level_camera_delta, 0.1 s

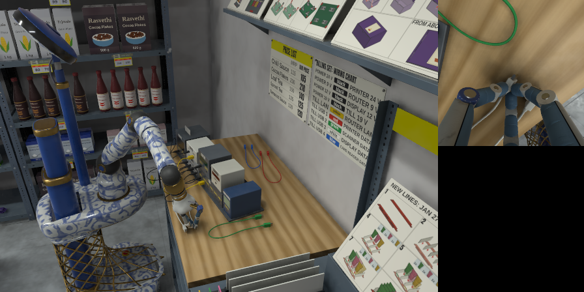R -122 915 1092, 26 96 10, -89 28 -36, 4, tips 0 -13 146, 7 5 147, -7 4 146. Base. Camera 1790, -1 46 89, 100 2 0

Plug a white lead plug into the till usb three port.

R505501502493501519501t500499500i499499500m500499500 B500500500
